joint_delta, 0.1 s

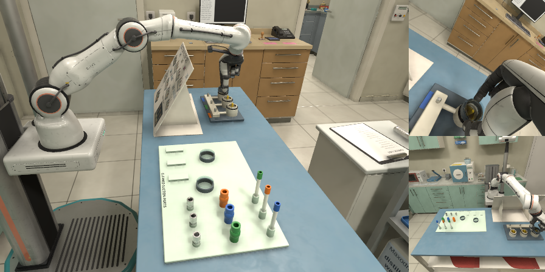R joints -10 49 48 10 90 -109, 744 257 79, -1 -1 -100, 8 100 -1, 27, tips 22 34 176, 22 100 178, 9 64 89, -14 61 79, -32 60 72. Torso joints 450. Base. Camera 440 -939 541, 15 84 -52, 99 -16 4

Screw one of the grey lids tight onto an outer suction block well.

R500499504502496499485t501515497i502486497m500500500r500500500l501500500 B500500500
